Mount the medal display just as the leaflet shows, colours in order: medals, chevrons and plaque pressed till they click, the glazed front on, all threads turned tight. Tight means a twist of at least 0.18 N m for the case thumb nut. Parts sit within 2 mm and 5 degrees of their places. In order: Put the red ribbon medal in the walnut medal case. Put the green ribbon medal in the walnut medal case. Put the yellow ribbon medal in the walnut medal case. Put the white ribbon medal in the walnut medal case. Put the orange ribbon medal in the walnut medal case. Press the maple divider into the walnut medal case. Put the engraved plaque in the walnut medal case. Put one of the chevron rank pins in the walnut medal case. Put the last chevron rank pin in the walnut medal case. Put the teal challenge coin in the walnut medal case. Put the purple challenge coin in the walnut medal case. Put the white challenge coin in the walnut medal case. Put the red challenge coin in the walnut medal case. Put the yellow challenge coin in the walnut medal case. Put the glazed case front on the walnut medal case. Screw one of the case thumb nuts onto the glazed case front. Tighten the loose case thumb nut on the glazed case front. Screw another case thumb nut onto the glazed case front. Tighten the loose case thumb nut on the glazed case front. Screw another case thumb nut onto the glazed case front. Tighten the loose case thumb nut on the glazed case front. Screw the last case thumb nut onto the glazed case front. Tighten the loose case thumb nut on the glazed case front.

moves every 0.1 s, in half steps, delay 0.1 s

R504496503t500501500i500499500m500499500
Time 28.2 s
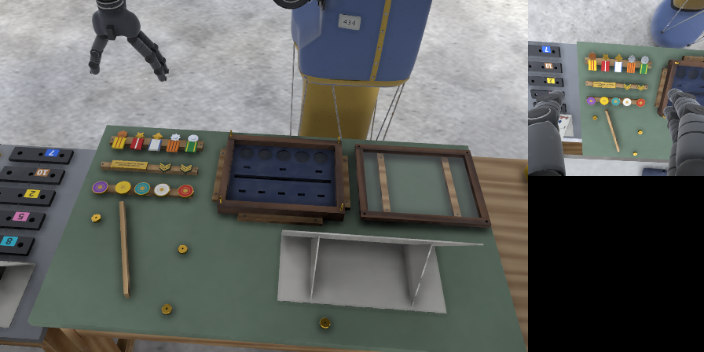C551 R412691490500600500600500493152t500408677i515590678m485590678e420585599

R494504514500516500500t500509500i500491500m500491500
R477518534500542500500t500512500i500488500m500488500e499506525
R465526550500556500500t500511499i500489499m500489499e507502535
R461528556500560500500t500508499i500490499m500490499e494516541
R459530557500560500500t500506500i500489500m500489500
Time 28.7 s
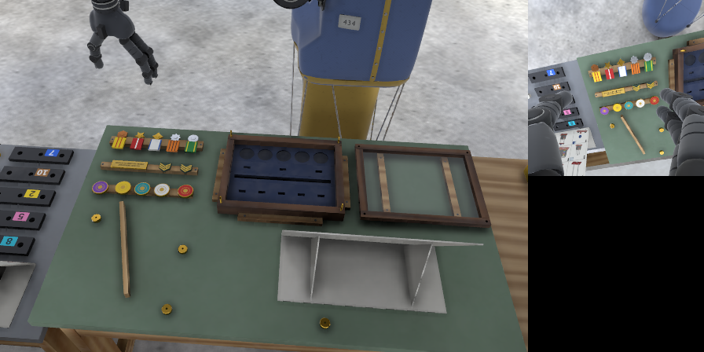C551 R406695498500600500592500462132t500422677i515576678m485576678e420586605

R459532557501560502500t500506500i500488500m500488500
R464530552501544502500t500506500i500488500m500488500
R469524545t500507500i500488500m500488500
R480514531t500508500i500488500m500488500
R493502513501500502500t500509500i500488500m500488500
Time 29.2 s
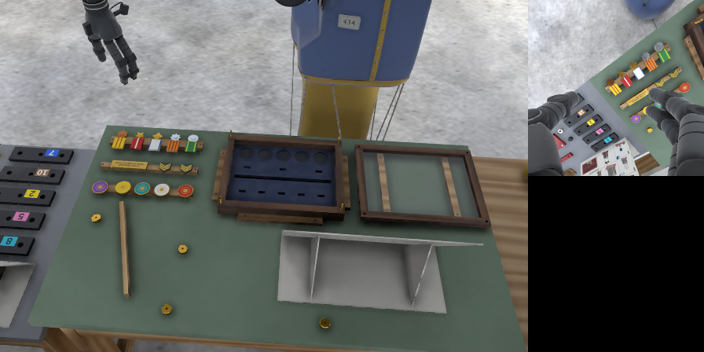C551 R396704511501600499572499431104t500432677i515558678m485558678e417594617

Rt500509500i500488500m500488500
R503496501t500509500i500488500m500488500
Rt500510500i500488500m500488500
Rt500510500i500488500m500488500
Rt500511500i500488500m500488500
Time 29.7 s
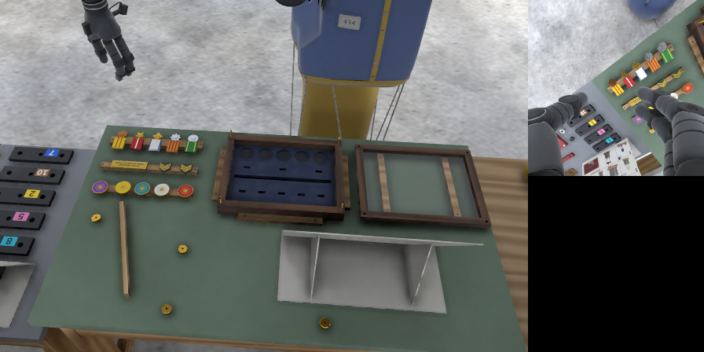C551 R395704512500600500572500431070t500447677i515539678m485539678e417594618

R505494504t500512500i500488500m500488500
Rt500512500i500489500m500489500
Rt500512500i500495500m500495500
Rt500512500i500496500m500496500
Rt500513500
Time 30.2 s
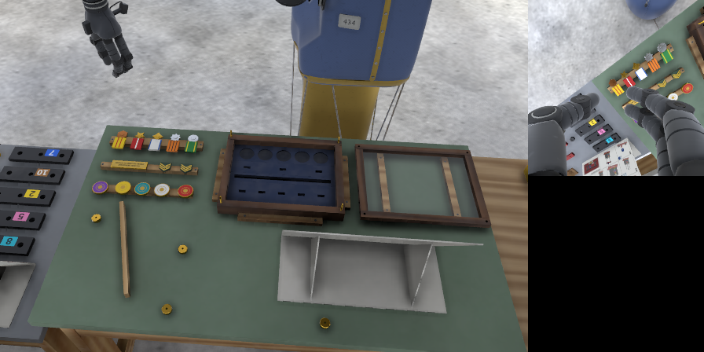C551 R395704513500600500572500431038t500465677i515525678m485525678e417594618

Rt500504499i500494499m500494499
Rt500503500i500499500m500499500 B498500503
R504496503t500505499i500497499m500497499 B492501511
Rt500511497i500494498m500494498 B483502523
Rt500501500i500502500m500502500 B474503535
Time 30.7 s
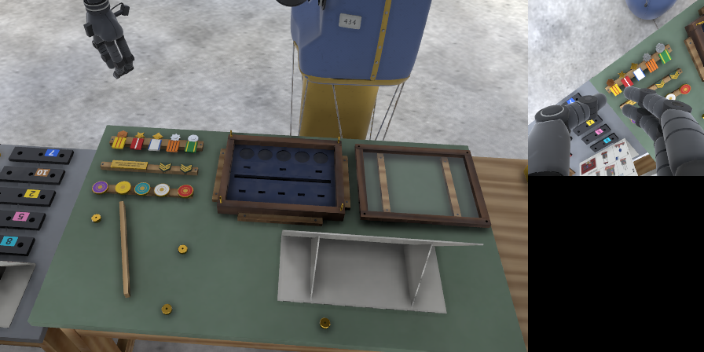C551 R397704510500600500574500433022t500476676i515520677m485520677e417594617

Ri500504501m500504501 B466504546
B460505555
B454505563
B449504569
B446504573
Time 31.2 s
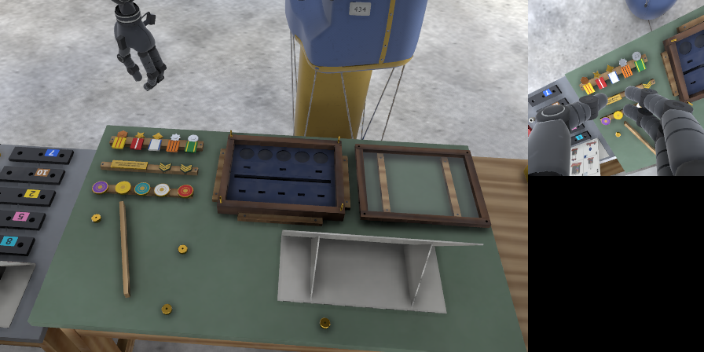C551 R422704496500600500586500449025t500476676i515523678m485523678e419594606

B445505575
B444505575
B446505573
B450505569
B454504562
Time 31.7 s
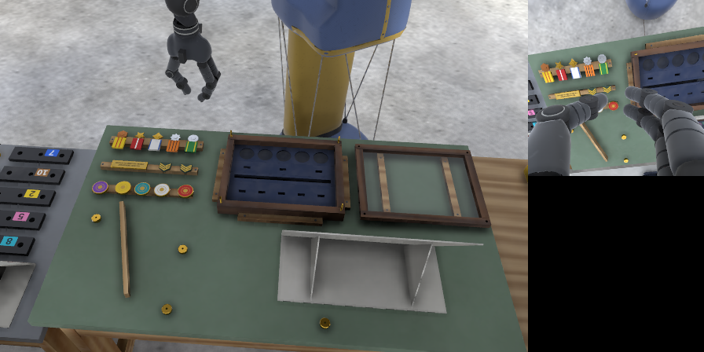C551 R458704485500600500597500475025t500476676i515523678m485523678e425594589

B460504553
B467504544
B476503534
B484502522
B493501509
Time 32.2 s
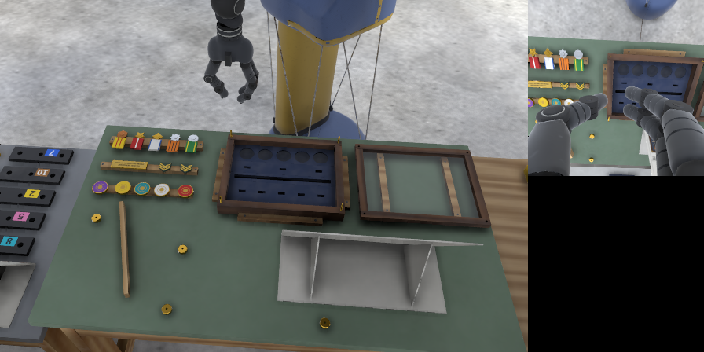C551 R481704484500600500600500492025t500476676i515523678m485523678e432594579

hold
hold
hold
hold
hold
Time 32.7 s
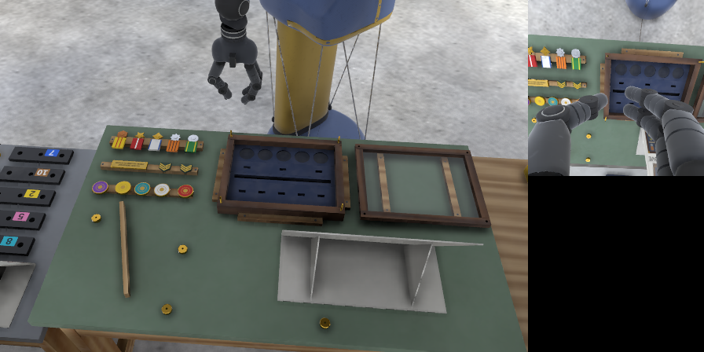C551 R482704483500600500600500493025t500476676i515523678m485523678e432594578

R475510508
R448524513
R426534518
R414540521
R412542521
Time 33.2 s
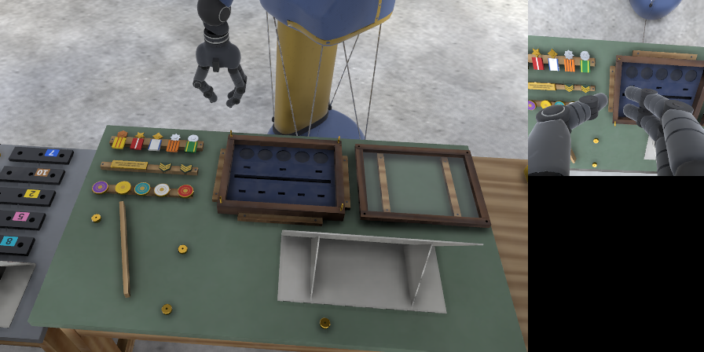C551 R470711486501600500600499493025t500476676i515523678m485523678e428596583

R412540521
R413540520
R412540521
R412542521
R412542521
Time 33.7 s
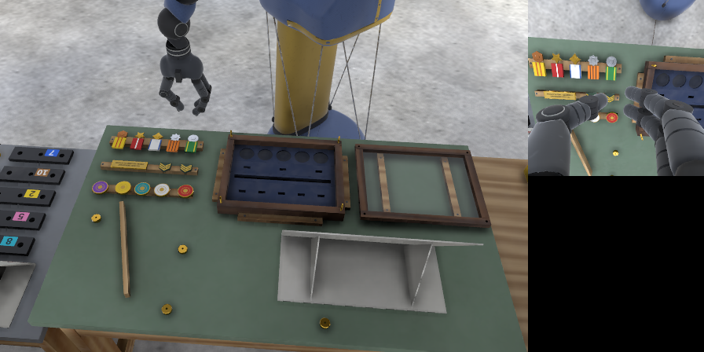C551 R445723491501600500600499493025t500476676i515523678m485523678e423600592

R412542521
R413542520
R413542520
R413542520
R415544519
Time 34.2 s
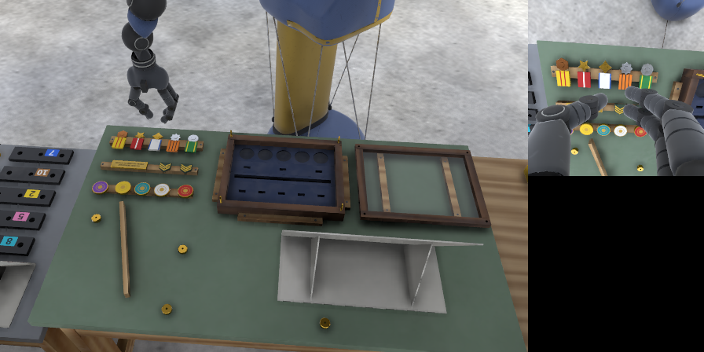C551 R420736496501600500600499493025t500476676i515523678m485523678e419604597

R419548517
R435550513
R456548511
R477536507
R493524504
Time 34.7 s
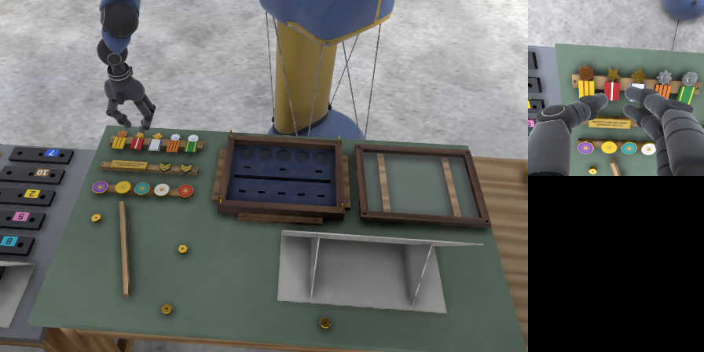C551 R402750500501600500600499493025t500476676i515523678m485523678e416610596

R501510502
hold
R503498501
hold
hold
hold
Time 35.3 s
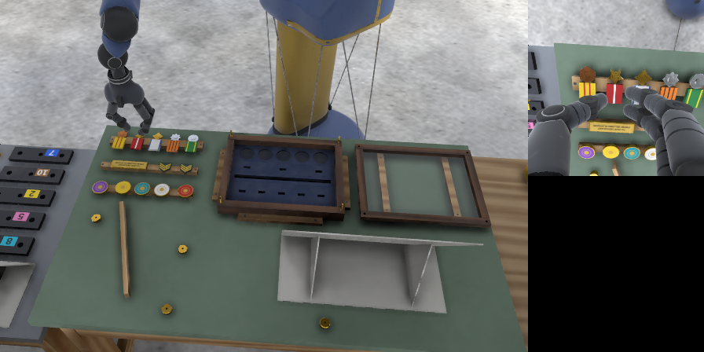C551 R401753500500600500600500493025t500476676i515523678m485523678e415611596

R504496498
hold
R504498500
R503498501
hold
hold
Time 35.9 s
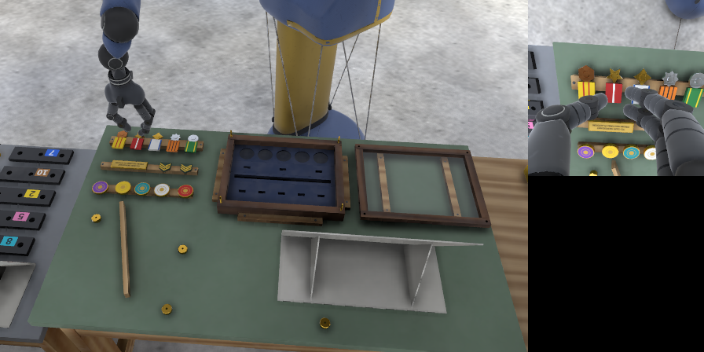C551 R401753499500600500600500493025t500476676i515523678m485523678e415611595

R500516500
R497534499
R496542497
R496540497
R500530500
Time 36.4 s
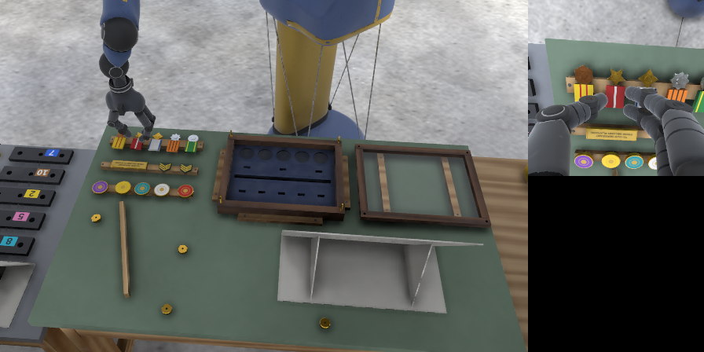C551 R401761499500600500600500493025t500476676i515523678m485523678e414615593

R501516502
R503506501498498501500
R503500501
hold
hold
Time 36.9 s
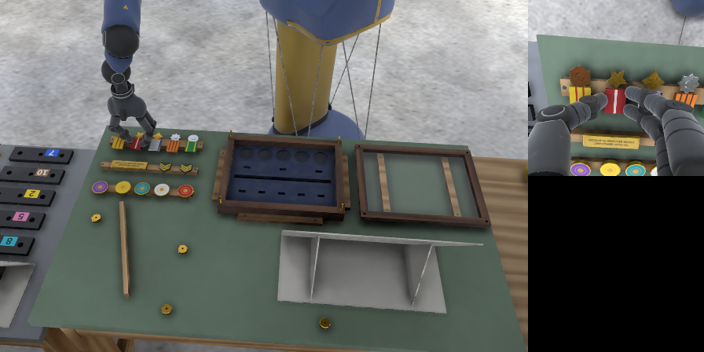C551 R401765498500600500600500494025t500475676i515523678m485523678e413617591

R501500502
hold
hold
R501494502
R502488499
R502488499
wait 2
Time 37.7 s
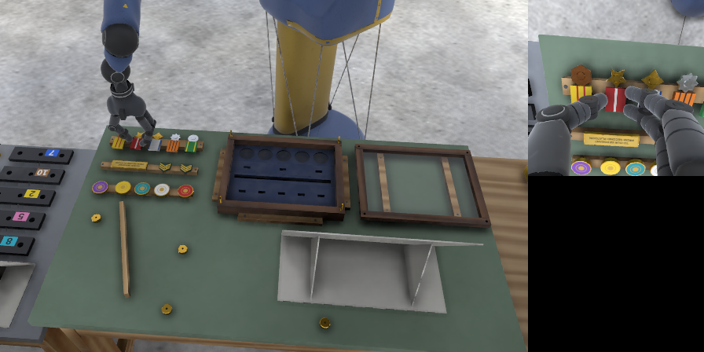C551 R400764498500600500600500494025t500475676i515523678m485523678e413617592

hold
R501498502t500504500i500495500m500495500
R501500502
Rt500504500i500495500m500495500
R503498501t500504500i500499500m500495500
Rt500504500i500501500m500499500
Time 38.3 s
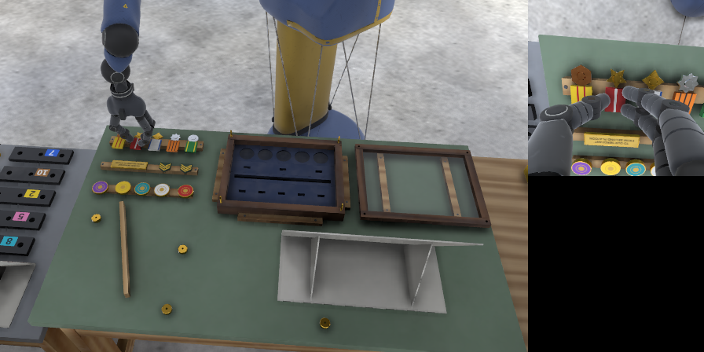C551 R400764498500600500600500494016t500480676i515519678m485519678e413617592

Rt500504500m500501500
Rt500504500
Rt500504500
Rt500504498i500496498m500495498
R503490501t500512494i500489496m500487496
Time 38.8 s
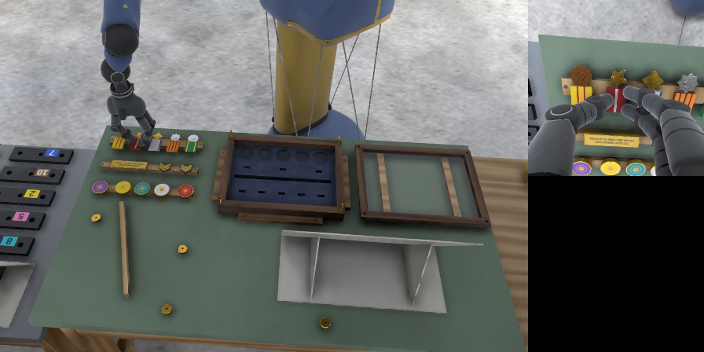C551 R400764498500600500600500494013t500485677i515520678m485520678e413617592

R503478501t500520489i500482493m500481492
R504458500t500523489i500481493m500480492
R514442497
R537432490
R562432480
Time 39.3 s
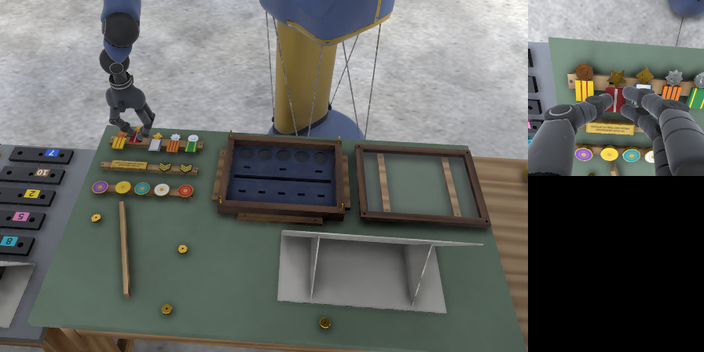C551 R403754498500600499600500494012t500484676i515519678m485519678e415613594

R583452469
R596478464
R601494464
R601498464
R599498465e498530447
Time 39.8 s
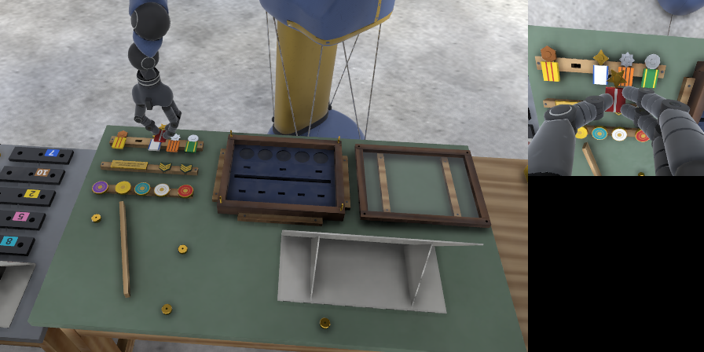C551 R426746489499600500600501494012t500484676i515519678m485519678e417610589

R599498465e499534445
R602498466
R602498466
R602498466
R599498465
